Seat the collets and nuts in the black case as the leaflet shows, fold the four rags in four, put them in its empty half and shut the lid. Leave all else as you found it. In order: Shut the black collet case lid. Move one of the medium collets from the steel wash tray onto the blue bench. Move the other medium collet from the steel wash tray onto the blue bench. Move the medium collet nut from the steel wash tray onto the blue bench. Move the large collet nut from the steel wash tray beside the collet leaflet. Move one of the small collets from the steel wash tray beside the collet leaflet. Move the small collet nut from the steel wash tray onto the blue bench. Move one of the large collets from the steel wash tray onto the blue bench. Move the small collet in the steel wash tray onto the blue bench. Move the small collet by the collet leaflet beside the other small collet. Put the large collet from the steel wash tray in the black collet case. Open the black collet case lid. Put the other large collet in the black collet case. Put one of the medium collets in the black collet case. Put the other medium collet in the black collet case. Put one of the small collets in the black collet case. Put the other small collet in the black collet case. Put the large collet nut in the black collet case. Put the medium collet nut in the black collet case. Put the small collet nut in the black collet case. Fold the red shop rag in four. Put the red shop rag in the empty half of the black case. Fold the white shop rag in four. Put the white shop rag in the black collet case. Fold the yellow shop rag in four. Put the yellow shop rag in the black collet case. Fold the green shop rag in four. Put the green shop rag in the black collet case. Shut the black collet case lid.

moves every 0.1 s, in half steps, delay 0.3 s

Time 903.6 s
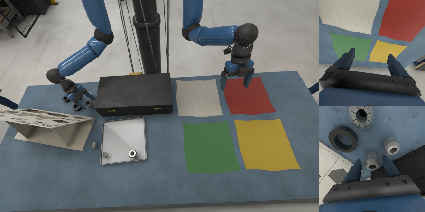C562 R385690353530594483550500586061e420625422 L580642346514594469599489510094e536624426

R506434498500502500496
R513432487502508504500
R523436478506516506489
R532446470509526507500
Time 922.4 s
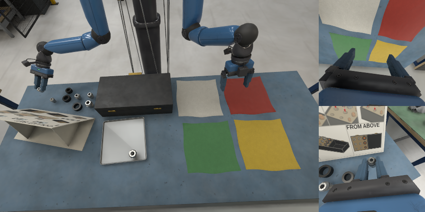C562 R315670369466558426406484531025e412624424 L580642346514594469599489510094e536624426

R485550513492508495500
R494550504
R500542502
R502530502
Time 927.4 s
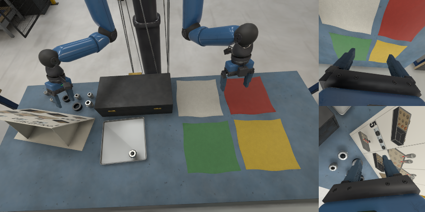C562 R375658336486590459463457418061e424625427 L580642346514594469599488510094e536624426

R531498484502480504500
hold
hold
hold
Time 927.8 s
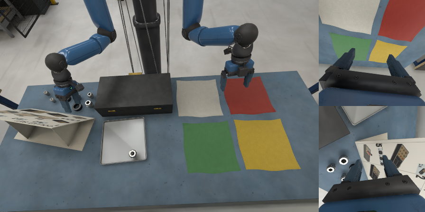C562 R387658330489591459488458410061e423625425 L580642346514594469599489510094e536624426

R523500488500486504500
R548500475503470510500
R558500470503464512500
R556500470503464510500
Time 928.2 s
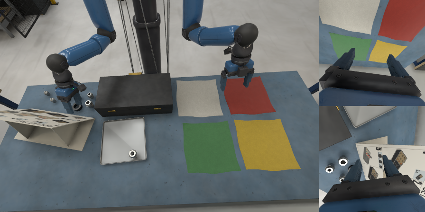C562 R389658329490591459494459409061e423625425 L580642346514594469599488510094e536624426

R556498470503464510500
R556498470503464510500
R556500472505464508500
R554500472505464508500
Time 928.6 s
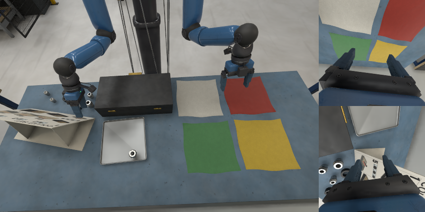C562 R402658322493591459523462411061e422625422 L580642346514594469599489510094e536624426

R554500472503464510500
R556498472503466510500
R556498472503466510500
R554500470503464510500
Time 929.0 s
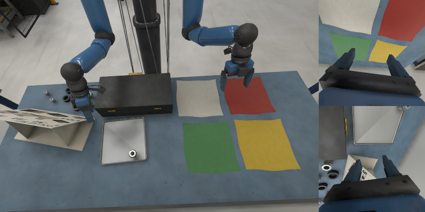C562 R414658316498592461549467420061e422624416 L580642346514594469599488510094e536624426

R554502470505464510500
R552502470505464510500
R550504469503464508500
R550508467503464508500
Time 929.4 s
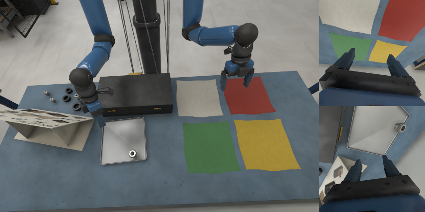C562 R425658310500593463569473433061e424623408 L580642346514594469599489510094e536624426

R552514462501466510500
R551518458499466512500
R549520455499466512500
R547522451499466512500
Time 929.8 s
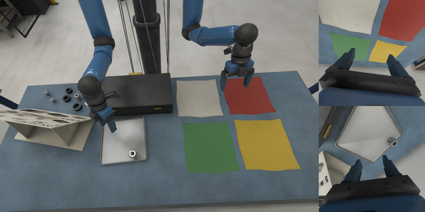C562 R437660303503594466587480455061e426621399 L580642346514594469599488510094e536624426

R545526449499464512500
R545528449497464512500
R543530453497466512500
R537534457499468512500
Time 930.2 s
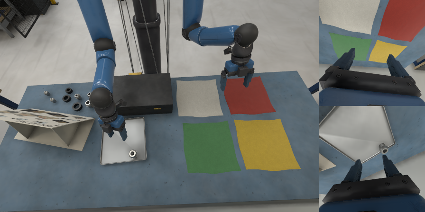C562 R448665292503594466597490480061e431616388 L580642346514594469599489510094e536624426

R528546468499478508500
R519554479498488504500
R507554491
R502548498
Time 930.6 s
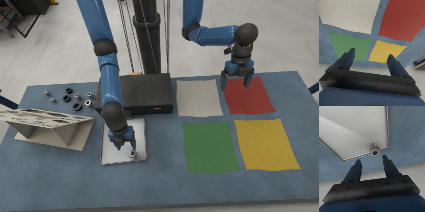C562 R457673282503594466600499505061e435610378 L580642346514594469599488510094e536624426

R498538502
R498524500
R500512500
hold
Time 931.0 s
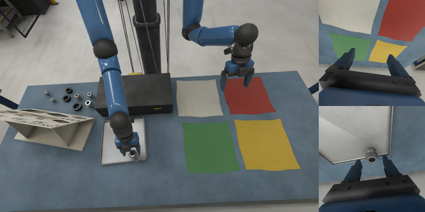C562 R458685280503594466600500508061e437607374 L580642346514594469599489510094e536624426

R500500502
R498500502500500500460
R498500502500500500460
R500500500500500500460
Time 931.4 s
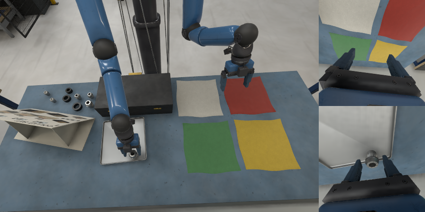C562 R458687280503594466600500508061e437607373 L580642346514594469599489510094e536624426

hold
R500498500500500500460
R500500502500500500460
hold
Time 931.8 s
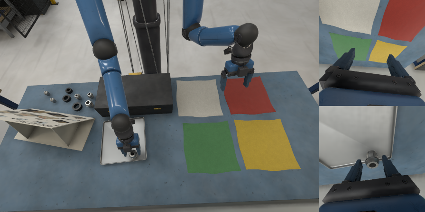C562 R458687280503594466600500508044e437607373 L580642346514594469599489510094e536624426

hold
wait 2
R500480500
R500460500
R498438498
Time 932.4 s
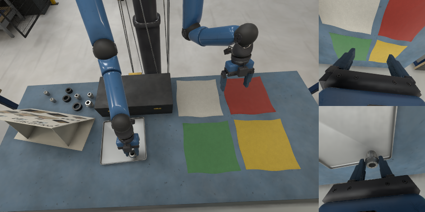C562 R458687280503594465600500508040e437607374 L580642346514594469599489510094e536624426

R492426505
R473426518500496500500
R452432531500492500500
R435444545500490500500
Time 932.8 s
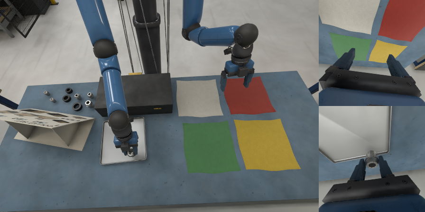C562 R458675280503594466600500508040e436610377 L580642346514594469599489510094e536624426

R425456551500490500500
R423462551500488500500
R423464551502488500500
R421468553502488500500
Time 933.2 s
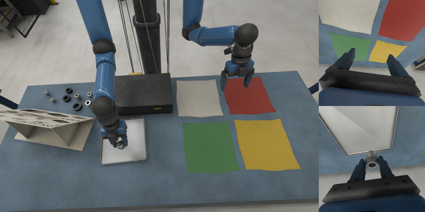C562 R444662289506594466599500515040e429616388 L580642346514594469599489510094e536624426

R421472553500488500500
R420478556500488502500
R418484556500486502500
R418490556500484500500
